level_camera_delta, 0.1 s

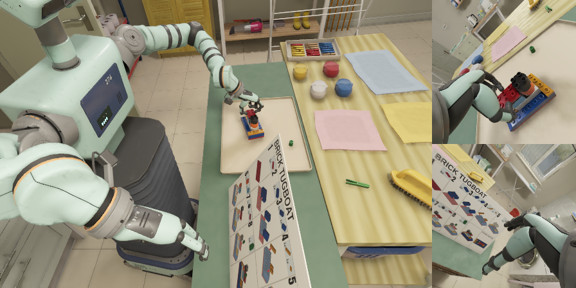R -112 396 149, 0 100 0, 98 0 -22, 81, tips 13 -10 103, 18 89 104, 3 90 105. L 67 674 759, 0 100 -6, -99 -1 -17, 17, tips 14 -19 91, 14 -58 91, 5 -38 53. Base. Camera 748, -8 74 67, 99 11 0

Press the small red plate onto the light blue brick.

R501500500500500500500 L500501500500500500485t500495498i501506498m500500500 B500500500
